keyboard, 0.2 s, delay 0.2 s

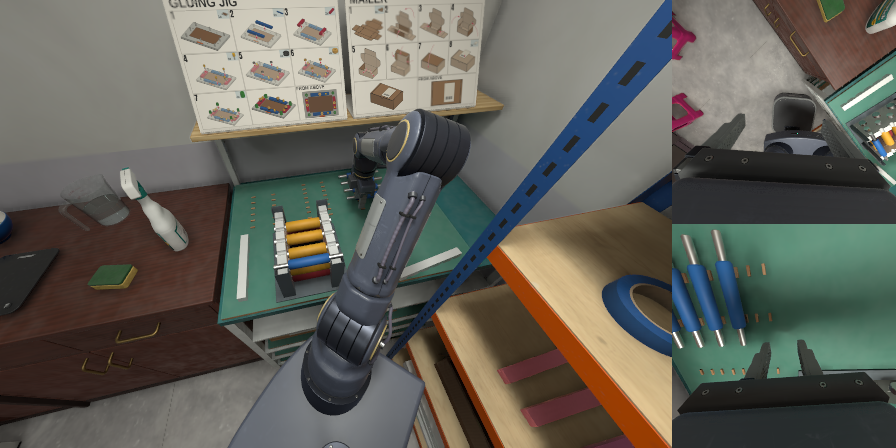R 84 545 585, -2 100 8, 22 8 -97, 38. L -490 247 56, 0 100 0, 53 0 85, 110. Base. Head -58 49. Camera 638, 0 75 66, 100 0 0

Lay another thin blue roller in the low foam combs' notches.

R> d12 f11 w24 j1
